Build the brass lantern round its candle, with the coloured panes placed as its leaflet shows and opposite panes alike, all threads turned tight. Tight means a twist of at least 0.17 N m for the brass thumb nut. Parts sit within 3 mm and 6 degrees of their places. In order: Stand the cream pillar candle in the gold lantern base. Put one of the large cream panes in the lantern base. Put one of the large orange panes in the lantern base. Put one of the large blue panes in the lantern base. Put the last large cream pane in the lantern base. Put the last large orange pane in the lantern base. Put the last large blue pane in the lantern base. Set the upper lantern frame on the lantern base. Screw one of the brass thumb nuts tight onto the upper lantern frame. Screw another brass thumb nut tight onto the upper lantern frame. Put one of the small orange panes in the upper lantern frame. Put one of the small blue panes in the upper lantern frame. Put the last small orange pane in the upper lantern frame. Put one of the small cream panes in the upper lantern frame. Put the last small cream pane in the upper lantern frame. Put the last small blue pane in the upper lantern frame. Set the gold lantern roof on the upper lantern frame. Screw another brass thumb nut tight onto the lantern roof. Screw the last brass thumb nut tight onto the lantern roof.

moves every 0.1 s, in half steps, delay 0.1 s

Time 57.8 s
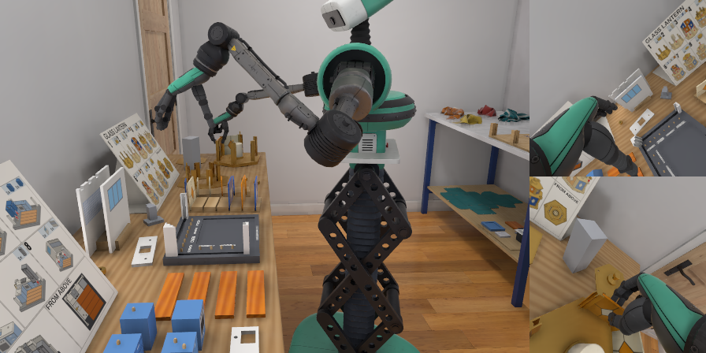C517 R448607725496600502400496504017t515531624i524562625m506563625r490540566l478540558e555544707 L458546501500600500600500493096t515512623i521394624m504394625r487393622l472396602e541551471

R500474500
R500456500e506476509
R500446500
R504432495l501499501
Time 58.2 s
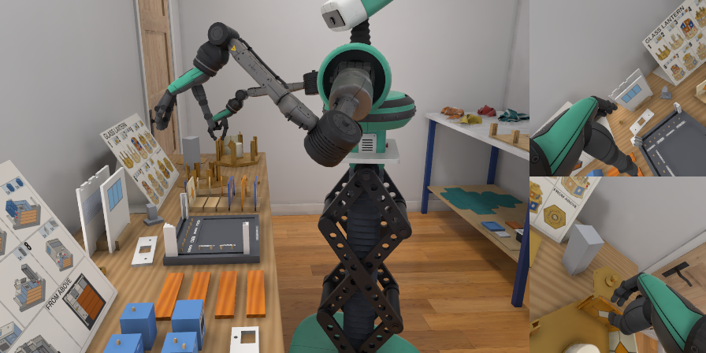C517 R448602725496600502400496504017t515531624i524562625m506563625r490540566l478540559e556542708 L458546501500600500600500493096t515512623i521394624m504394625r487393622l472396602e541551471

R504416485
R508422459
R514450418498498499500
R520478390
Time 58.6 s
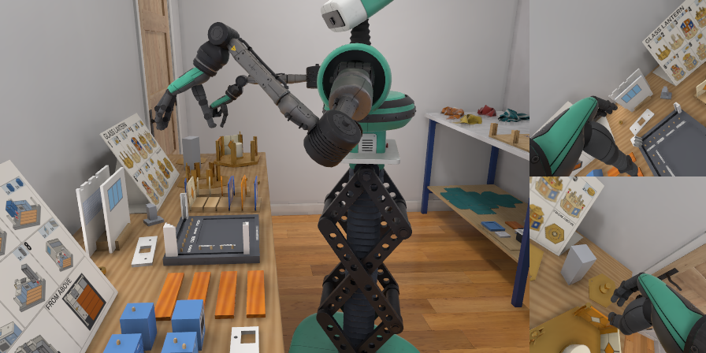C517 R449586721496600502400496504017t515531624i524562625m506563625r490541566l479539560e559536711 L458546501500600500600500493096t515512623i521394624m504394625r487393622l472396602e541551471

R521494381500500497500
R523502380e508494503
R523504380e496494499
R521502381498500499500
